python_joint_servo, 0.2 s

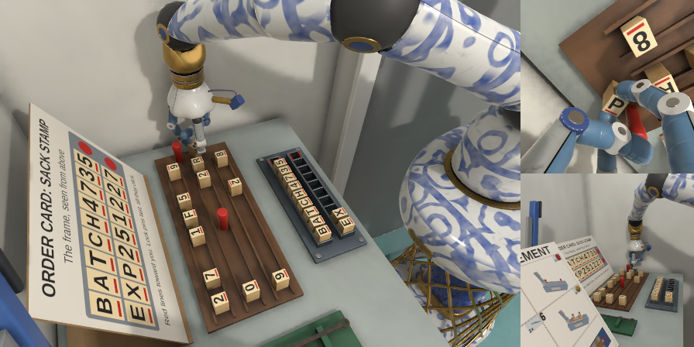R joints 9 60 -52 78 48 65 -92, 500 -348 43, 0 -1 -100, 91 42 -1, 29, tips 0 29 102, 17 9 148, -17 9 147. Torso joints 550. Base. Camera 627 233 568, -29 -62 -73, -91 42 1
arm.servo_j([0.161, 1.049, -0.901, 1.356, 0.841, 1.128, -1.601])
arm.gripper.move(0.029)
arm.move_thumb(0.000, 0.029, 0.102)
arm.move_index(0.017, 0.009, 0.148)
arm.move_middle(-0.017, 0.009, 0.147)
torso.move(0.550)
base.move(0.000, 0.000, 0.000)

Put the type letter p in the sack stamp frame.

arm.servo_j([0.161, 1.050, -0.901, 1.355, 0.841, 1.128, -1.601])
arm.gripper.move(0.014)
arm.move_thumb(0.000, 0.028, 0.102)
arm.move_index(0.010, 0.008, 0.145)
arm.move_middle(-0.011, 0.009, 0.145)
